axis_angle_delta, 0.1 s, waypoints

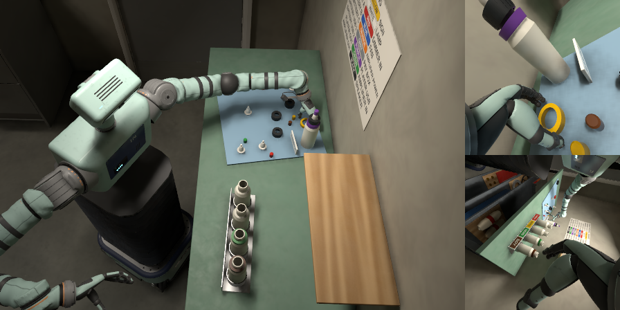R 406 -376 247, 84 9 -53, -10 99 0, 81, tips 13 -10 103, 18 89 104, 3 90 105. L 530 626 28, 0 0 -100, -97 25 0, 65, tips 13 0 105, 20 -78 106, 6 -78 105. Base. Camera 791 -420 1306, -29 47 -83, 85 53 0

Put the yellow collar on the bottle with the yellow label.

right position: 0.0 -0.1 0.0; rotation: -0.23 -0.97 0.10 0.7; thumb: 0.0 0.0 0.0; index: 0.0 0.0 0.0; middle: 0.0 0.0 0.0
left position: 0.0 0.0 -0.7; rotation: -0.17 0.73 -0.66 0.5; gripper: 6.6; thumb: 0.0 0.1 0.0; index: 0.0 0.0 0.0; middle: 0.0 0.0 0.0
base: 0.0 0.0 -0.1
